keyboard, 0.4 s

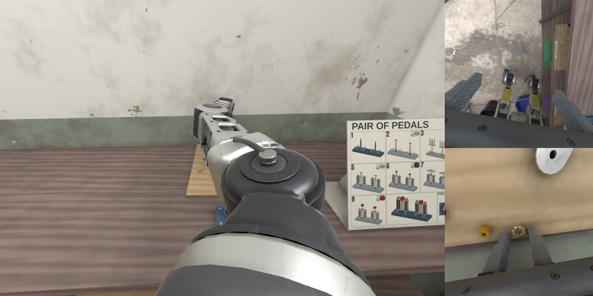R 5 429 751, -3 96 27, -99 0 -11, 29. L -426 98 -84, 0 100 0, 27 0 96, 110. Base. Head -74 32. Camera 455, 0 52 85, 100 0 0

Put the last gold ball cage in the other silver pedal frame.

R> f2 x17
